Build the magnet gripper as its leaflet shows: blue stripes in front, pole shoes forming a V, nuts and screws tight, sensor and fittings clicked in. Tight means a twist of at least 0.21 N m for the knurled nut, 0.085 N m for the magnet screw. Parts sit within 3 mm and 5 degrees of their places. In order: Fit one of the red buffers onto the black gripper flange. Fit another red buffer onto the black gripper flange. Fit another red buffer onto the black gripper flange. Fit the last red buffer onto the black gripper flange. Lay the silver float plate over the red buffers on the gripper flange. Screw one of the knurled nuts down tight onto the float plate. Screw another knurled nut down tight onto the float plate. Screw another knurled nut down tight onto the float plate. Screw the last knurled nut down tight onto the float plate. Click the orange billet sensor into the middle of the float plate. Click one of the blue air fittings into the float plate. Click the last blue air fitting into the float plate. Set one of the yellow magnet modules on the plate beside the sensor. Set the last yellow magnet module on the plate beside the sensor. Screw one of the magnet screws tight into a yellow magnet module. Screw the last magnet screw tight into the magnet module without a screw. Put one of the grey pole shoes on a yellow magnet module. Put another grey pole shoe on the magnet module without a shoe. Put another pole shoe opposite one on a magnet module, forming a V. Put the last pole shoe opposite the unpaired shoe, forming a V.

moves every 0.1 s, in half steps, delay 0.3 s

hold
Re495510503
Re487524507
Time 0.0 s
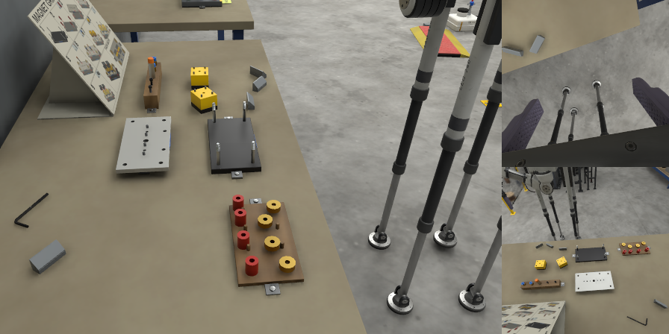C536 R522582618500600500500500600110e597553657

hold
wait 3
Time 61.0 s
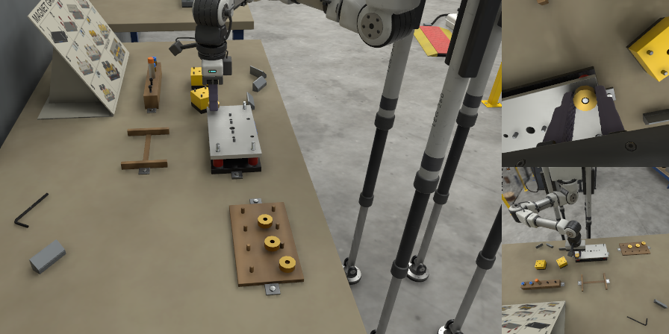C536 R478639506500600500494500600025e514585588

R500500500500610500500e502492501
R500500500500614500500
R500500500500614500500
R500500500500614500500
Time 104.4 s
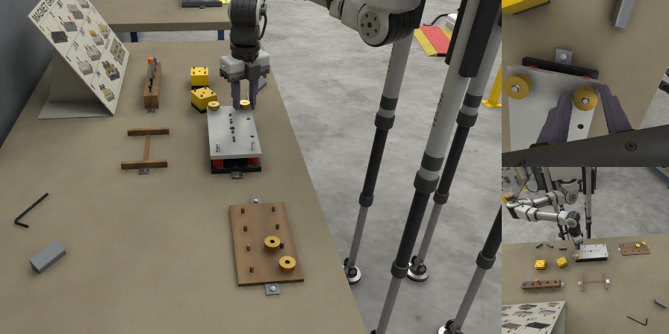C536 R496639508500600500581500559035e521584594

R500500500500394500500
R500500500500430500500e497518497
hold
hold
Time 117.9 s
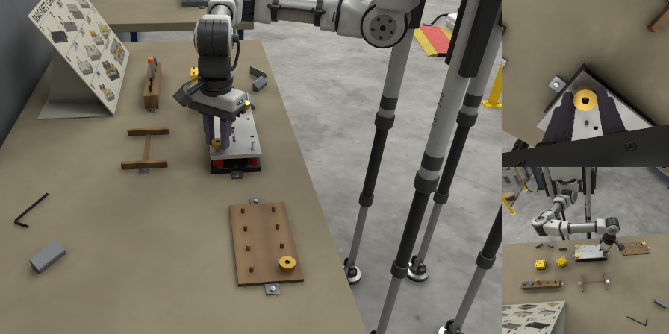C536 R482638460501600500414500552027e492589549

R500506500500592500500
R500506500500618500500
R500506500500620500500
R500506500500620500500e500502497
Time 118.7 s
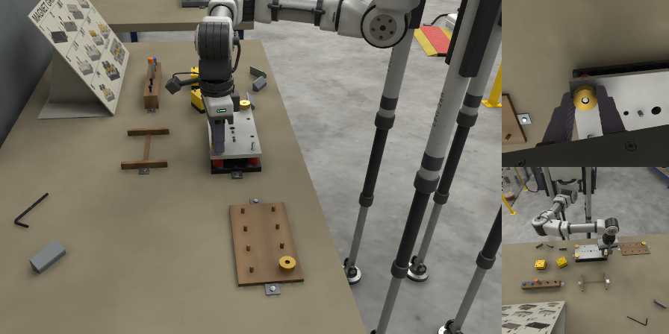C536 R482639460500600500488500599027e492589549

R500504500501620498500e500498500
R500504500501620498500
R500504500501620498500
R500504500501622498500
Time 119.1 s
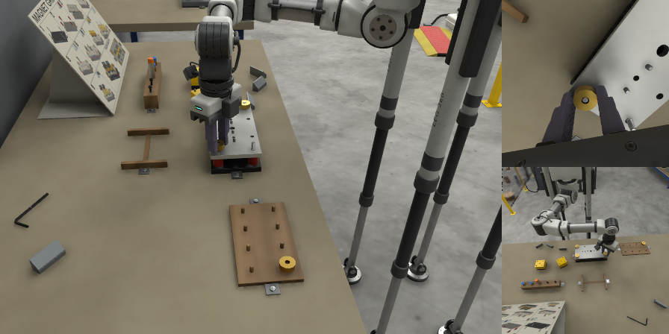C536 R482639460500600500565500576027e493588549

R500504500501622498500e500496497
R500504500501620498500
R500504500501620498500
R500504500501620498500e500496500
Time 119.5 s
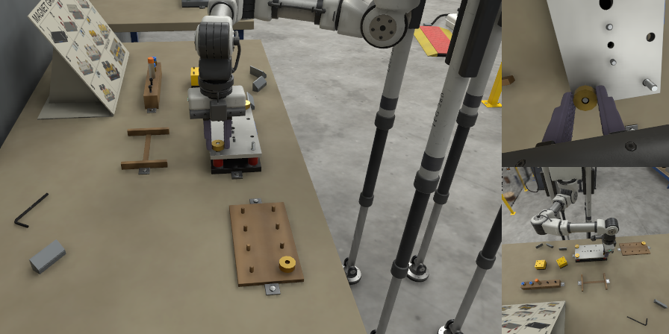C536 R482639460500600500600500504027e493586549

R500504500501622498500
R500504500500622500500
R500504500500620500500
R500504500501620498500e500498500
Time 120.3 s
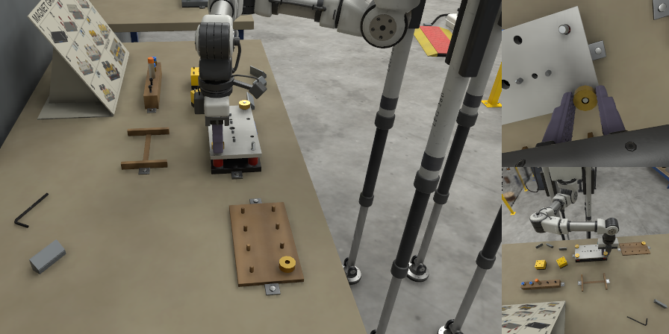C536 R482639460500600500495500400027e493583549

R500504500500614500510
R500504500501574498508
R500504500501532498500
hold
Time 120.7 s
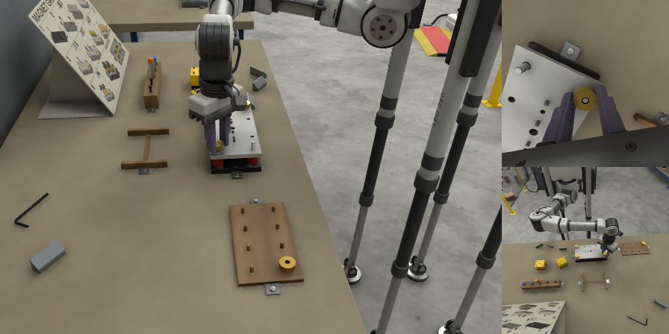C536 R482639460500600500423500436027e493581549

hold
hold
hold
hold
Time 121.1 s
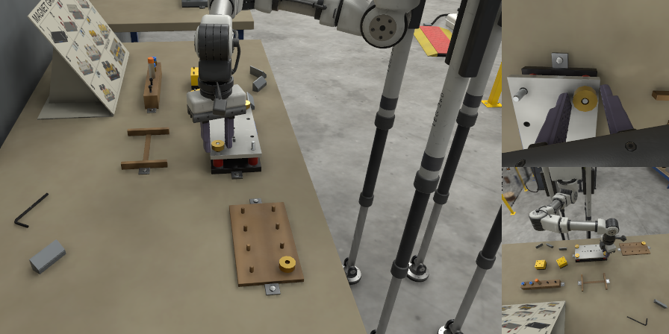C536 R482639460500600501407500464037e493580549

hold
hold
R500500500499456502500e499514502
R500500500499414502500
R500500500500388500500
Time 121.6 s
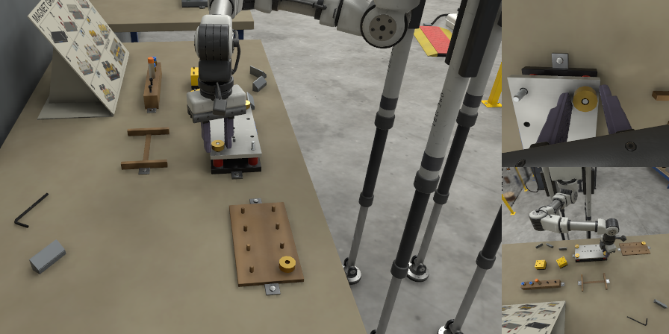C536 R482639460500600501407500464035e493580549

R500500500500388500500
R500500500500386500500
R500500500500386500500
R500498500500386500500
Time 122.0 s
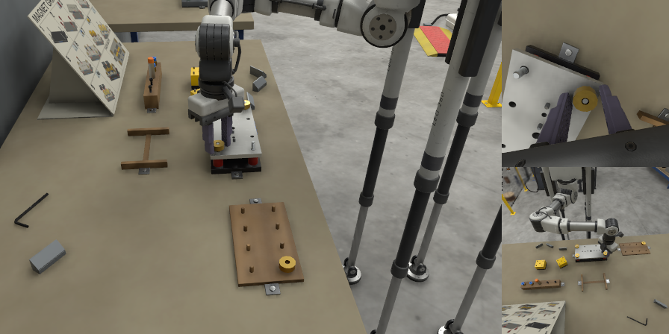C536 R482639460500600500426500433035e493582549

R500498500500388500500e498516499
R500500500500388500500
R500502500500386500500
R498500499499386502500
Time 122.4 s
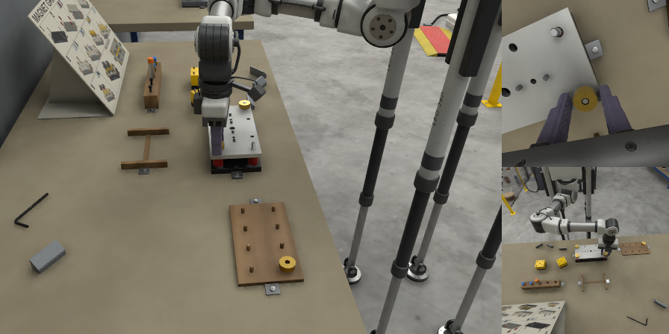C536 R482639460500600500506500400035e493583549

R500500500499386502500
R500500500500386500500
R500500500500386500500
R500498500500388500500
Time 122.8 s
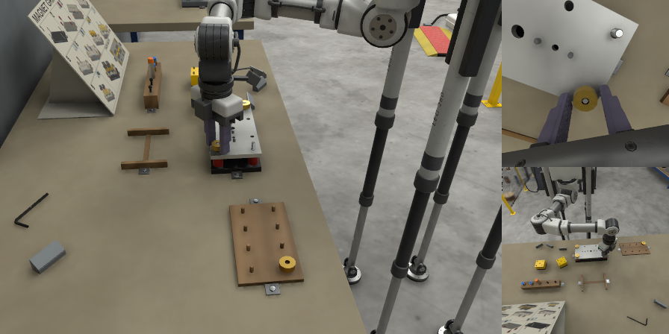C536 R482639460500600500574500433035e493586549

R500500500500388500500e500510500
R500500500500386500500
R500500500500386500500
R500498500500388500500
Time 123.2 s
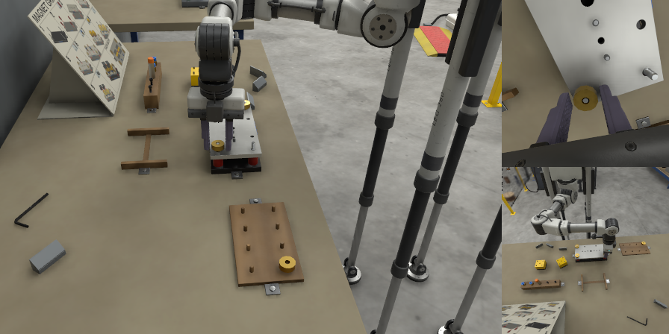C536 R482639460500600500600500505035e493586549

R500500500500388500500
R500500500500386500500
R500500500500386500500
R500500500500386500500
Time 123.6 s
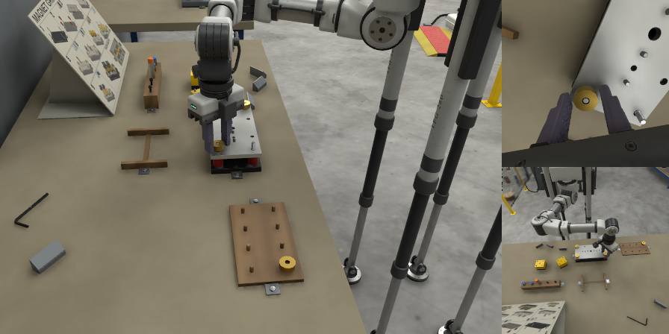C536 R482639460500600500574500568035e493588549

R500500500500394500500
R500500500500430500500
hold
hold
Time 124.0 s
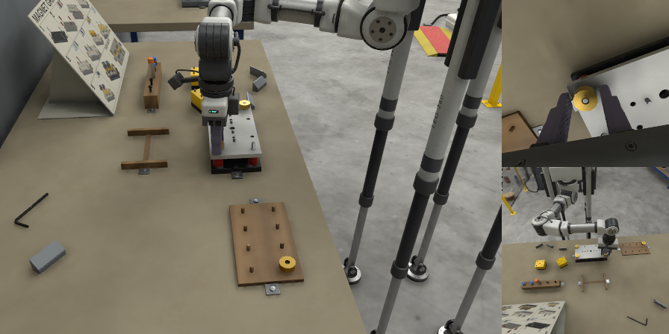C536 R482639460500600500495500600035e493589549

R500500500500500500465
hold
hold
hold
hold
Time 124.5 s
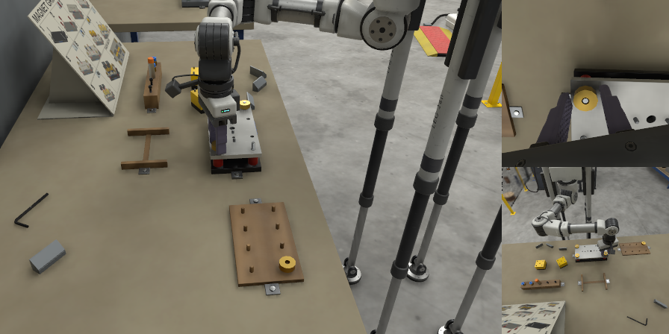C536 R482639460500600500464500593035e492589549

hold
R500500500500508500500
R500500500500544500500e498506499
R500500500500584500500
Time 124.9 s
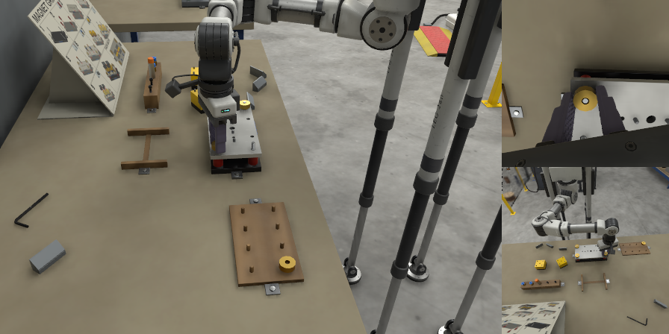C536 R482639460500600500464500593027e492589549

R500500500500608500500
R500500500500614500500
R500500500500614500500
R500500500500614500500
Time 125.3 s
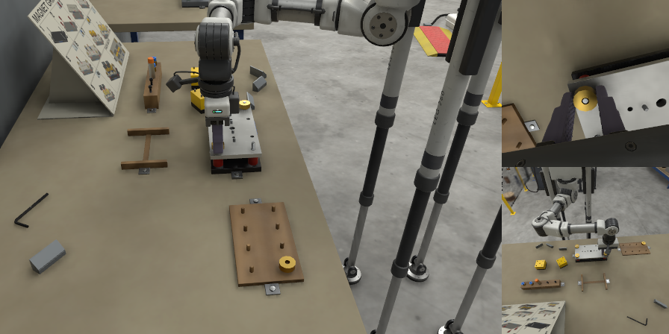C536 R482639460500600500492500600027e492589549

R500500500500612500500
R500500500500612500500
R500500500500614500500
R500500500500614500500e500500497
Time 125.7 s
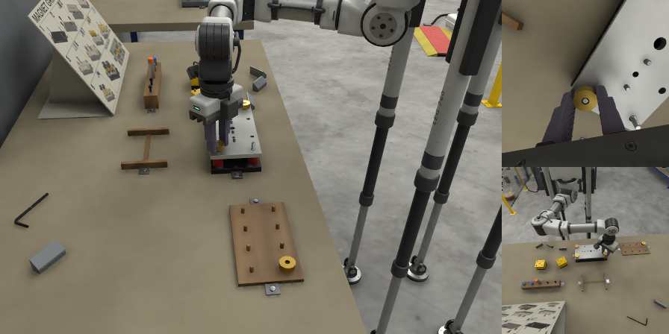C536 R482639460500600500572500570027e493588549

R500500500500614500500
R498500499500614500500
R498500499498614499500
R498500499498614499500
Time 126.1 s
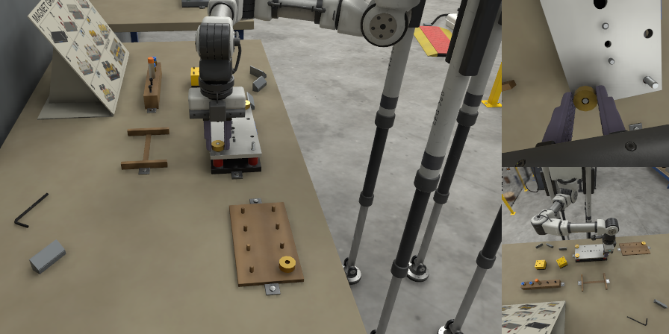C536 R482639460500600500600500499027e493587549

R498500499500614500500
R498500499500614500500
R498502499500614500500e500500500
R498502499500614500500
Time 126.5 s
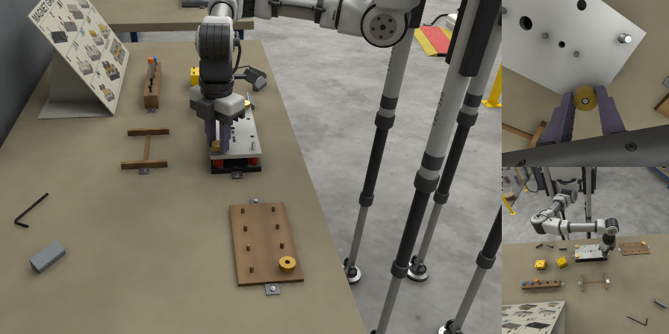C536 R482639460500600500570500428027e493585549

R498502499500614500500
R498502499500614500500
R498502499500614500500
R498502499500614500500
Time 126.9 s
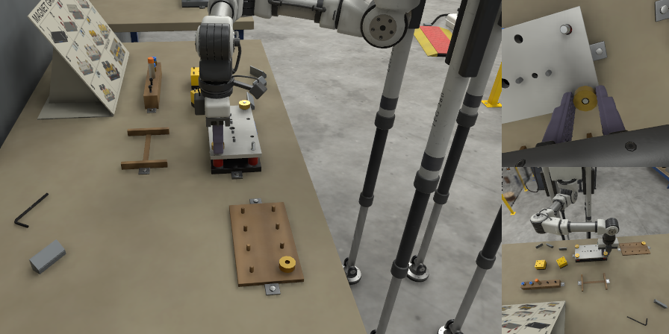C536 R482639460500600500498500400027e493584549

R500502500500614500500
R500502500500606500510e500498500
R500502500500570500508
hold
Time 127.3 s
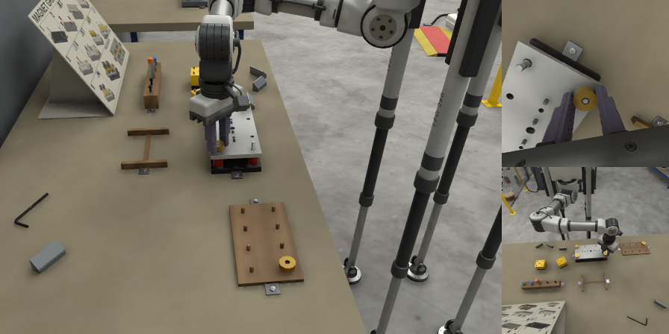C536 R482639460500600500428500431027e493582549

hold
hold
hold
hold
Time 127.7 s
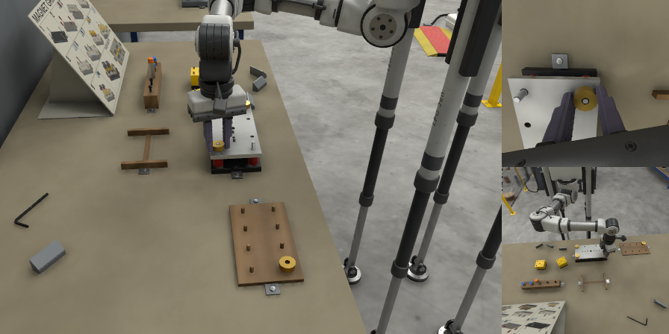C536 R482639460500600501406500465033e493581549

hold
R500500500500456500500
R500500500500414500500
R500498500500390500500
R500498500500388500500
R500500500500386500500
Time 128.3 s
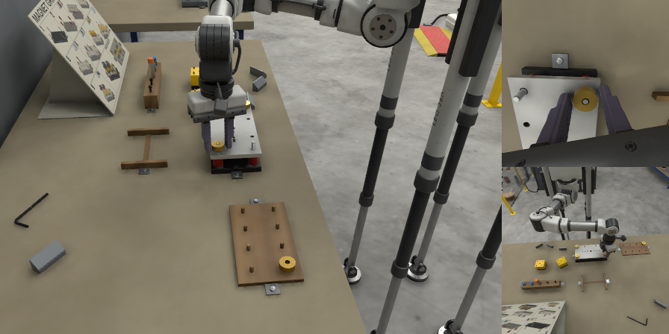C536 R482639460500600501410500457035e493582549

R500500500500386500500
R498500499500386500500
R498500499500386500500e498518499
R500500500500386500500
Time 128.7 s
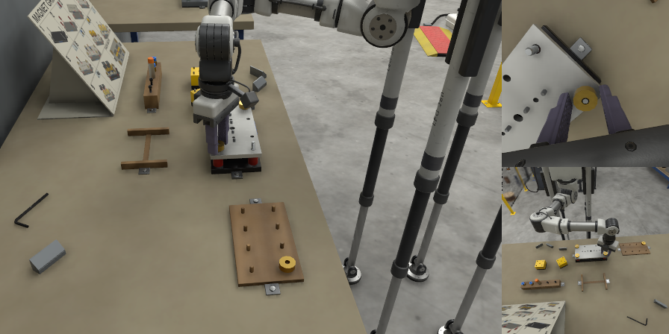C536 R482639460500600501466500406035e493583549

R499502502500388500500
R499500502500388500500
R500500500500386500500
R500500500500386500500
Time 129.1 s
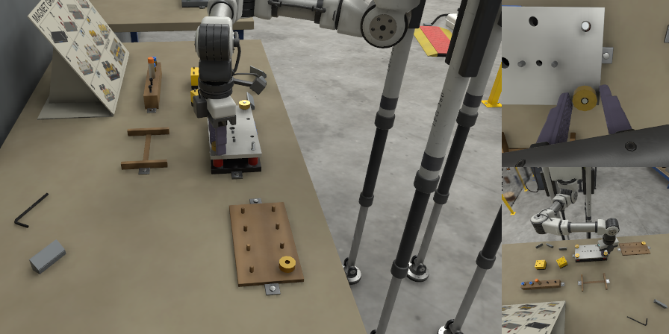C536 R482639460500600501543500410035e493586549

R500500500500386500500
R500500500500388500500
R500500500498388499500
R500500500498386499500e500512503
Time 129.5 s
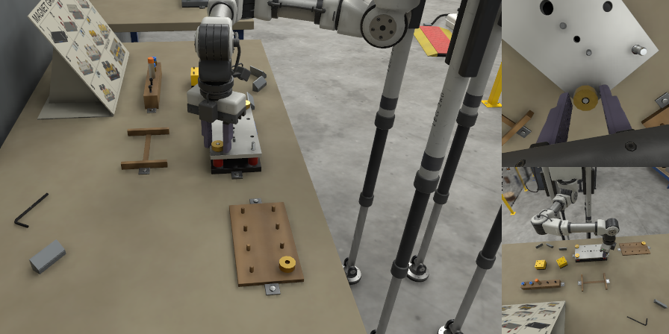C536 R482639460500600501594500466035e493586549

R500500500500386500500
R500500500500386500500
R501500498500386500500
R500500500500388500500
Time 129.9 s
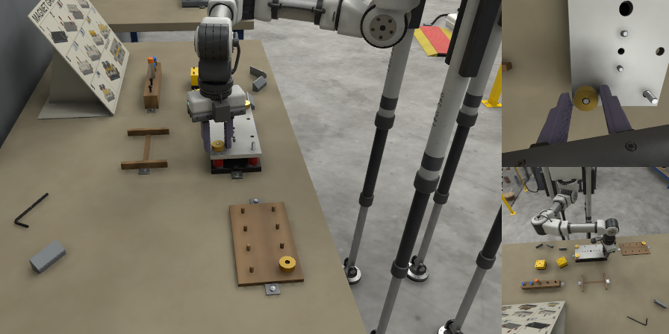C536 R482639460500600500591500542035e493587549

R500500500500388500500
R500500500500386500500
R500500500500394500500
R500500500500430500500
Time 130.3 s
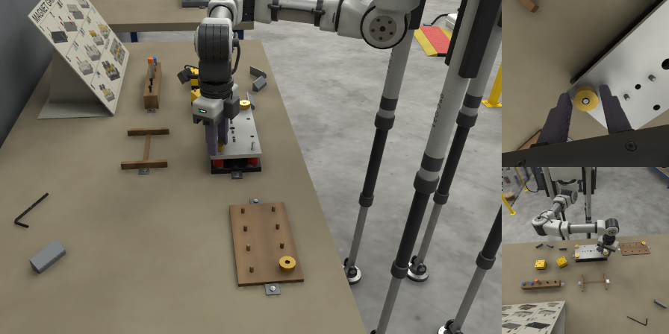C536 R482639460500600500543500590035e492588549

hold
R500500500500494500500
R500500500500500500465
hold
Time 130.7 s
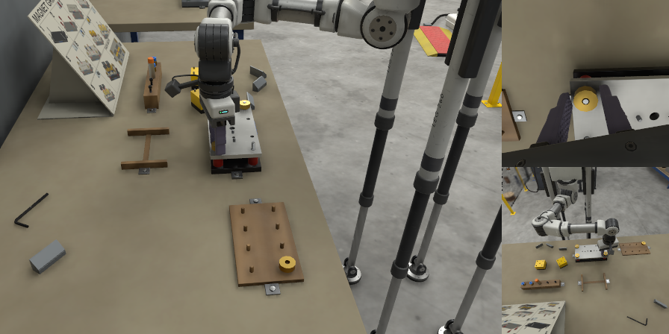C536 R482639460500600500467500595035e492589549

hold
hold
R500500500
hold
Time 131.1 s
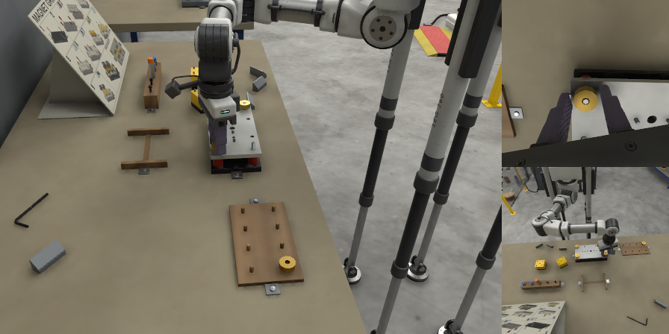C536 R482639460500600500465500594035e492589549

R500500500500508500500
R500500500500544500500
R500500500500584500500e500504503
R500500500500608500500
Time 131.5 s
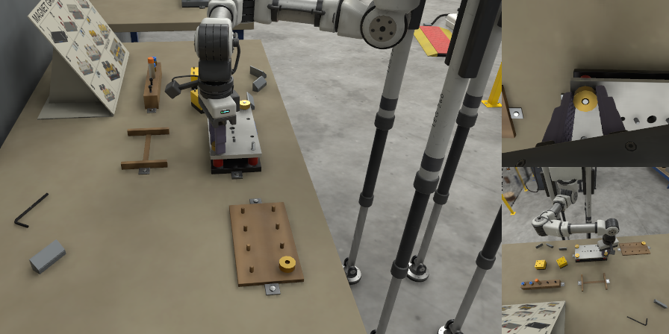C536 R482639460500600500465500594027e492589549

R500500500500612500500
R500500500500612500500
R500500500500612500500e500498497
R500500500500614500500
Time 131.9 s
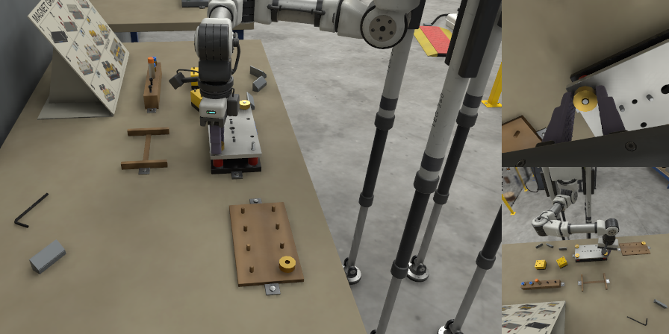C536 R482639460500600500522500598027e492589549

R500500500500614500500
R500500500500614500500
R500500500500614500500
R498500499500614500500e500496497
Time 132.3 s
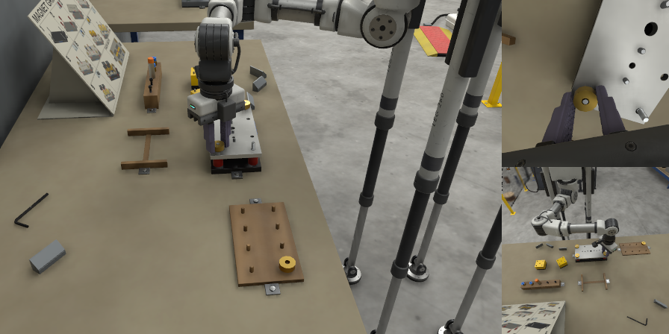C536 R482639460500600500584500554027e493588549

R498500499501612498500
R498500499500612500500
R498500499500614500500e500496500
R498500499500614500500
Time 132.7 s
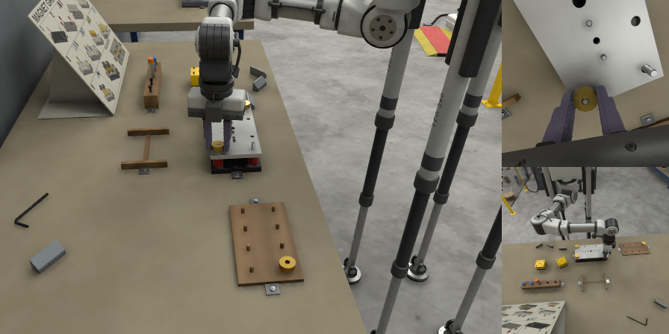C536 R482639460500600500599500488027e493586549

R498500499500614500500
R498500499500614500500
R498500499500614500500
R498500499500612500500e500498500
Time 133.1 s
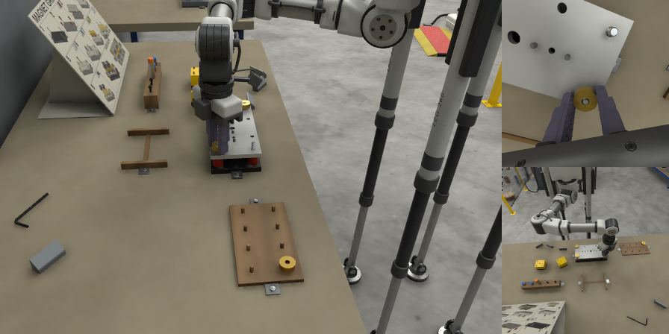C536 R482640460500600500554500416027e493586549

R498500499500612500500
R498500499500614500500
R498500499500614500500
R497500500500614500500
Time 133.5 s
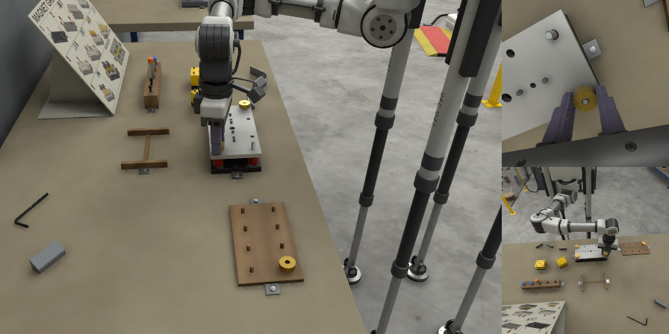C536 R482640460500600500489500401027e493584549

R499500502500606500510
R499500502500570500508
hold
hold
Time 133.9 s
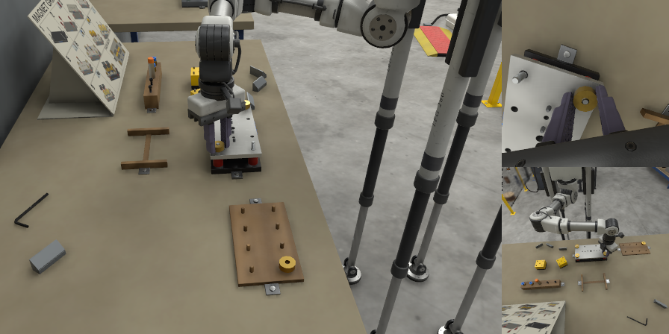C536 R482640460500600500416500446027e493582549

R500500500500500500500
hold
hold
hold
